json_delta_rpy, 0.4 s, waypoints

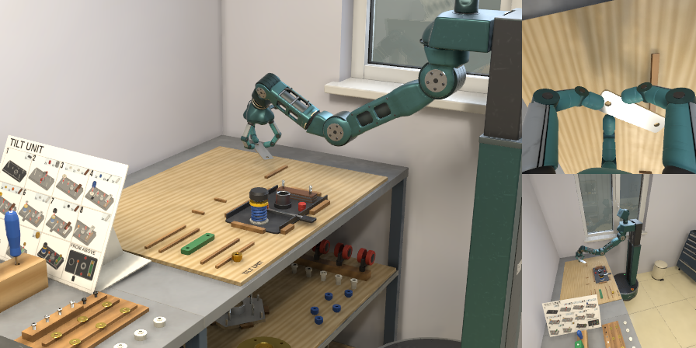R 693 -51 863, 10 -9 -99, -78 61 -13, 31, tips 0 -16 132, 23 13 136, -24 14 136. Base. Camera -613 2077 1629, 49 -81 -33, -85 -52 0

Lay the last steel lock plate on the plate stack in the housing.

{"arm": {"position": {"x": -90.6, "y": 118.2, "z": 13.4}, "rotation": {"roll": 2.9, "pitch": 3.9, "yaw": 17.3}, "grip": 0.11, "thumb": {"thumb_x": 0.0, "thumb_y": -0.1, "thumb_z": 0.2}, "index": {"index_x": -13.1, "index_y": -8.0, "index_z": -8.1}, "middle": {"middle_x": 13.9, "middle_y": -8.0, "middle_z": -8.3}}, "base": {"forward": 0.1, "left": 0.0, "turn_left": 0.0}}
